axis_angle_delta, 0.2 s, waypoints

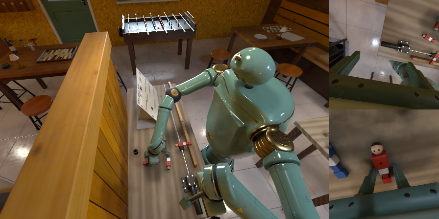R 540 51 18, 26 -1 -97, 2 100 0, 40. L 359 359 333, 0 0 -100, 0 -100 0, 110. Base. Camera 506 452 926, -11 -67 -74, -99 17 -1

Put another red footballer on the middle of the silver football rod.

right position: 0.0 -0.1 0.0; gripper: 0.1
left position: 0.0 0.0 0.0
base: 0.0 0.0 0.0
